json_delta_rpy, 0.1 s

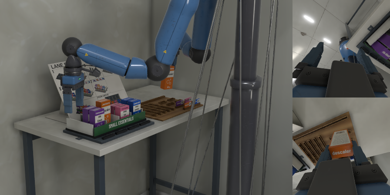R 310 -497 183, 9 0 -100, -57 -82 -5, 56. L 495 328 175, 0 0 -100, 0 -100 0, 94. Base. Camera -195 1865 640, 25 -94 -25, -97 -26 0

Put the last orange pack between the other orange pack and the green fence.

{"right": {"position": {"x": 2.2, "y": 28.4, "z": 5.2}, "rotation": {"roll": 0.1, "pitch": -1.2, "yaw": 0.5}, "grip": 0.51}}
